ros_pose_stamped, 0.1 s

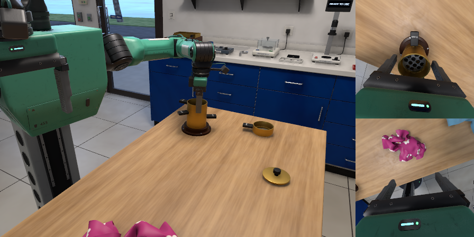R 489 -213 329, 0 0 -100, 0 -100 0, 110. L 346 436 109, 0 -1 -100, 55 -84 1, 96. Base. Camera 900 -332 497, -59 68 -43, 75 66 0
right_pose: {position: {x: 0.4888, y: -0.2127, z: 0.3288}, orientation: {x: 1.000, y: 0.000, z: -0.001, w: 0.001}}
right_gripper: {position: 0.1100}
left_pose: {position: {x: 0.3463, y: 0.4357, z: 0.1095}, orientation: {x: 0.958, y: 0.287, z: -0.002, w: 0.006}}
left_gripper: {position: 0.0960}
base: {forward: 0.0000, left: 0.0000, turn_left: 0.000}

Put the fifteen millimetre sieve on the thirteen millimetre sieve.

right_pose: {position: {x: 0.4888, y: -0.2125, z: 0.3290}, orientation: {x: 1.000, y: 0.000, z: -0.001, w: 0.000}}
left_pose: {position: {x: 0.3458, y: 0.4363, z: 0.1150}, orientation: {x: 0.958, y: 0.287, z: 0.001, w: 0.005}}
left_gripper: {position: 0.1100}
base: {forward: -0.0001, left: 0.0000, turn_left: 0.000}
